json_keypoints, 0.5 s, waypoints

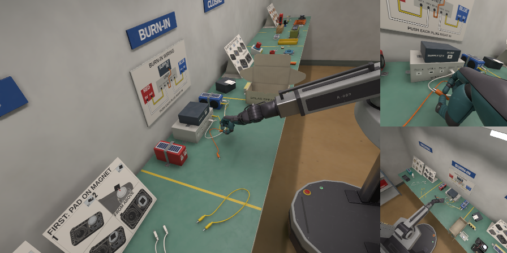R 724 -35 67, 46 18 -87, 58 -80 14, 0, tips 19 37 105, 20 55 103, 7 33 70, -8 29 64, -17 31 57. Base. Camera 565 873 785, 29 -76 -58, -96 -25 -15
{"arm": {"points": [668.7, -56.8, 171.0, 718.4, -27.0, 65.4, 729.9, -43.1, 68.2], "thumb": [18.9, 37.1, 104.6], "index": [19.5, 55.1, 103.3], "middle": [6.6, 32.5, 69.6], "ring": [-7.7, 28.9, 64.4], "little": [-17.0, 30.6, 56.6]}, "base": [0.0, 0.0, 0.000]}

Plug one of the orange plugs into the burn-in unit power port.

{"arm": {"points": [683.7, -61.4, 159.3, 745.5, -74.5, 56.8, 745.6, -94.0, 61.3], "thumb": [19.5, 47.5, 97.0], "index": [21.8, 44.2, 95.9], "ring": [-8.0, 28.7, 63.3], "little": [-16.5, 30.5, 57.3]}, "base": [-0.1, 0.0, 0.000]}
